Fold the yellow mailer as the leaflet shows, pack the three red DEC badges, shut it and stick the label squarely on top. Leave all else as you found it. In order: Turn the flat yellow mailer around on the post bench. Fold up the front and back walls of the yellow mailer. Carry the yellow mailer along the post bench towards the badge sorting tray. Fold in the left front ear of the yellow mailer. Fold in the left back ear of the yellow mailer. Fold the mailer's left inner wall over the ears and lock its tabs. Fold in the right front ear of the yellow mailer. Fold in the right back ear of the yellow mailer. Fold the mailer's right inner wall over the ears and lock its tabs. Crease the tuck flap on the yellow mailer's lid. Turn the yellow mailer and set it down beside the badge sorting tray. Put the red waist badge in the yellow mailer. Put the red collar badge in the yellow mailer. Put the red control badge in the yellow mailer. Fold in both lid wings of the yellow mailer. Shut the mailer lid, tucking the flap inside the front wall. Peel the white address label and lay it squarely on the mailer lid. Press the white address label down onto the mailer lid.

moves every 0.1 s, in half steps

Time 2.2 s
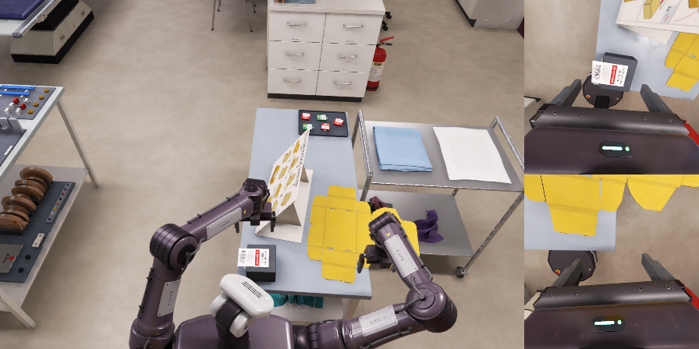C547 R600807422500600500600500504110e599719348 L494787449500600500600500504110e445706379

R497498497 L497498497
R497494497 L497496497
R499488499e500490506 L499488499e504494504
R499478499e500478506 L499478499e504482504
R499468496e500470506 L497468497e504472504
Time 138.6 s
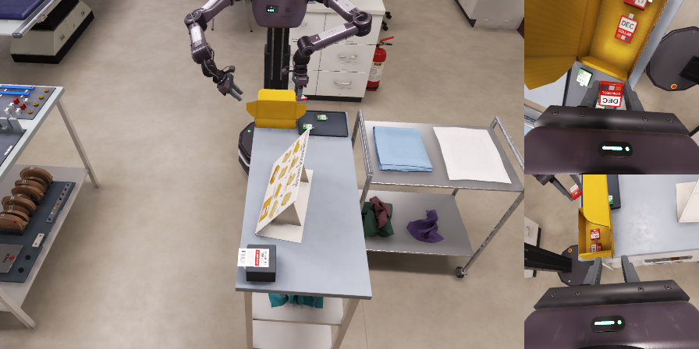C547 R475787648565576506495512401035e418726717 L545810675497598479481520596043e616718702

L424522486493534496500
L426530478494534497500e431512471
L455518486496520499500
L487502496
L503498503499500501500
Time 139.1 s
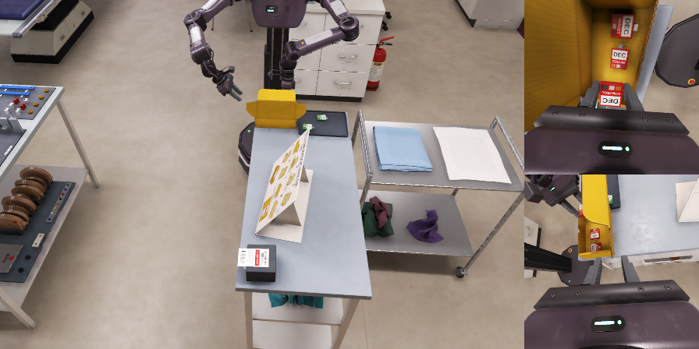C547 R474787648565576506495512401035e417727717 L530815672494597476503524597043e603721696

hold
L506506503
L506544500504500501500
L506580500510500501500
L504584499514500500500
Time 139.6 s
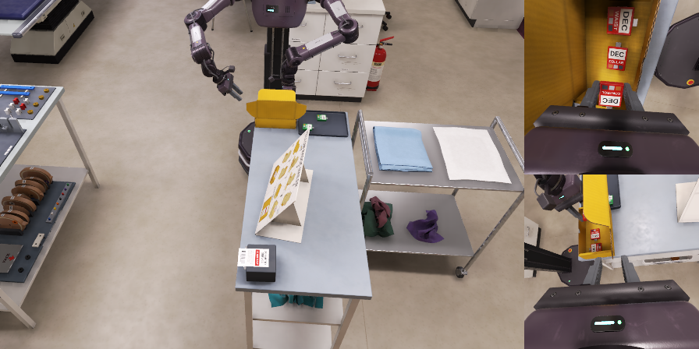C547 R475787648565576506495512401035e418727717 L531824672494598480503521598043e602726697

L504568499517500500500
L503550500517500500500
L500534500514500500500
L500516500507500501500
hold
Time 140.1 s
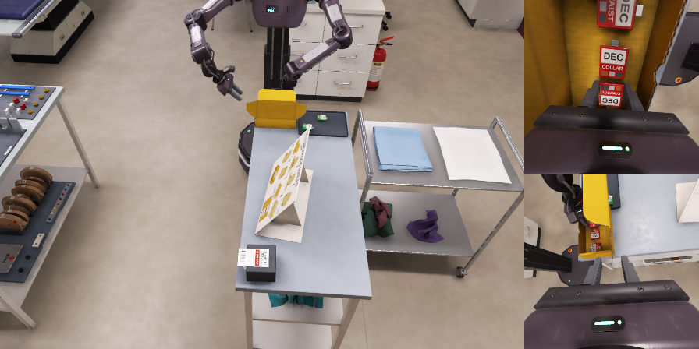C547 R475787648565576506495512401035e417727717 L531837671494600493503508600043e597732697

L503498503500500500500
hold
L503500503500500500510
hold
hold
L501498501
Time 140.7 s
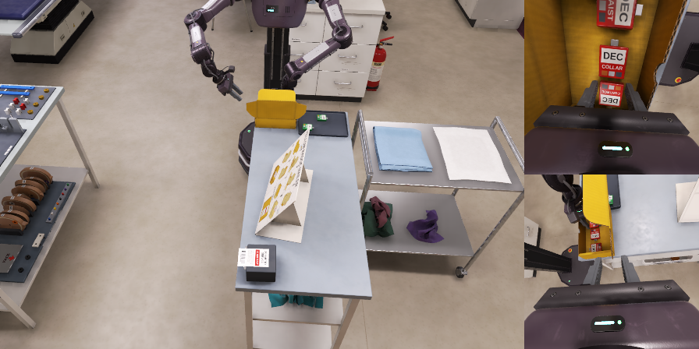C547 R475787648565576506495512401035e417727717 L531838671494600493503507600053e597732697

L501498501
hold
L503492503497500500500e500492497
L503458506486500500500e520476497
L501422507475500500500e535464498
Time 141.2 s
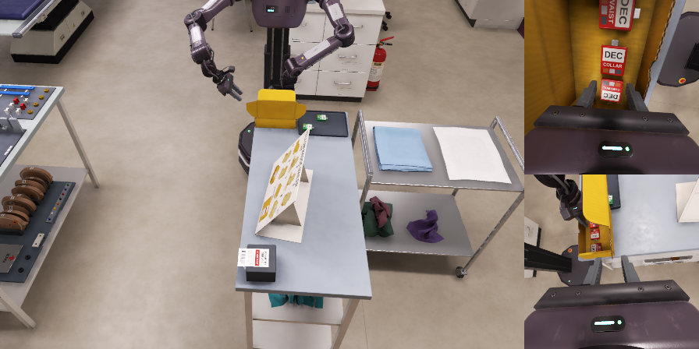C547 R475787648565576506495512401035e417727717 L531831671494599486503515599053e599729697

L504404510477500503500e537458500
L511402511487500504500e537456503
L531414517500500508500e562458517
L551428520509500517500e588464539
L557442505513502524500e592468552
